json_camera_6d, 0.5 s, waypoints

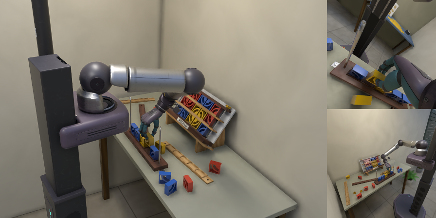R -71 129 1612, -10 90 43, -88 13 -46, 17, tips 16 29 124, 24 61 125, 6 62 125, -10 43 57, -22 41 51. Base. Camera 960, 4 -89 -45
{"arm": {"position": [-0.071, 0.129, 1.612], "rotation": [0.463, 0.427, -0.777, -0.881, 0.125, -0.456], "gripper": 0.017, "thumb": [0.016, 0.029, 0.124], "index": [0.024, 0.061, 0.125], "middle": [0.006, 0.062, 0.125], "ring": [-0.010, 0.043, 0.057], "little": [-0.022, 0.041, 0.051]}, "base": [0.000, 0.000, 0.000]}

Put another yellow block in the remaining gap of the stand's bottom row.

{"arm": {"position": [-0.072, 0.160, 1.628], "rotation": [0.462, 0.431, -0.775, -0.881, 0.121, -0.458], "gripper": 0.002, "thumb": [0.016, 0.035, 0.122], "index": [0.023, 0.058, 0.125], "middle": [0.006, 0.058, 0.123], "ring": [-0.010, 0.043, 0.057], "little": [-0.022, 0.041, 0.051]}, "base": [0.000, 0.000, 0.000]}
